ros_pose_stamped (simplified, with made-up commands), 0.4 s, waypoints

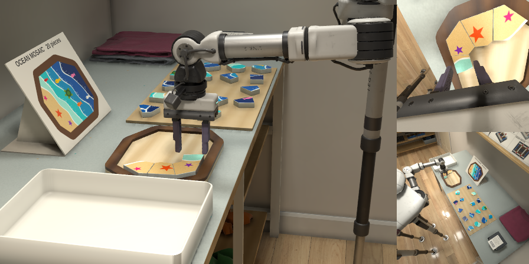R 716 203 56, 0 0 -100, 92 -39 0, 49. Base. Camera 939 1526 626, -16 -91 -37, -98 18 -2
pose: {position: {x: 0.7162, y: 0.2030, z: 0.0565}, orientation: {x: -0.834, y: -0.552, z: -0.003, w: 0.001}}
gripper: {position: 0.0492}
base: {forward: 0.0000, left: 0.0000, turn_left: 0.000}

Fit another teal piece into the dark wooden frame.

pose: {position: {x: 0.7196, y: 0.0528, z: 0.0693}, orientation: {x: -0.828, y: -0.561, z: -0.004, w: 0.001}}
gripper: {position: 0.0712}
base: {forward: 0.0000, left: 0.0001, turn_left: 0.000}
